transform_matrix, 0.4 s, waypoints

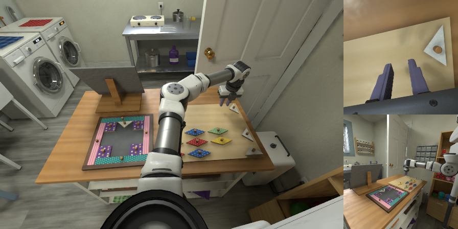R 727 -473 885, 11 -3 -99, -21 -98 0, 26. Base. Camera 246 -22 1438, 65 -19 -74, -28 -96 0
matrix: 0.970 -0.213 0.113 0.727 -0.212 -0.977 -0.025 -0.473 0.116 0.000 -0.993 0.885; gripper: 0.026
base: 0.000 0.000 0.000

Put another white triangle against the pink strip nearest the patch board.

matrix: 0.966 -0.221 0.137 0.720 -0.219 -0.975 -0.032 -0.537 0.140 0.001 -0.990 0.880
